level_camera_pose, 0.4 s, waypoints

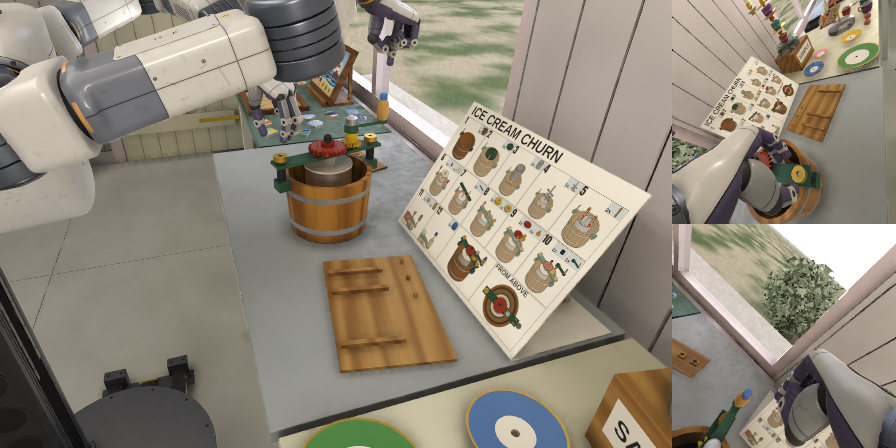R 111 206 946, 4 99 9, 84 -9 53, 0, tips 21 44 80, 18 47 124, 6 43 75, -10 40 66, -22 39 60. L -124 324 858, 0 100 0, -89 0 46, 37, tips 15 -23 124, 24 -74 126, 7 -76 126, -10 -40 66, -21 -39 60. Base. Camera 1341, 0 53 85, 100 0 0
R528551486504599509584491553000t500500500i500500500m500500500r500500500l500500500 L469581464500600500411500546037t500500500i500500500m500500500r500500500l500500500 B500500500

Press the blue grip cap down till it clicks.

R528551484504599509584492553000t501501501i500501501m500500499r500500501 L460572467500600500411500546035i500502500m500504499
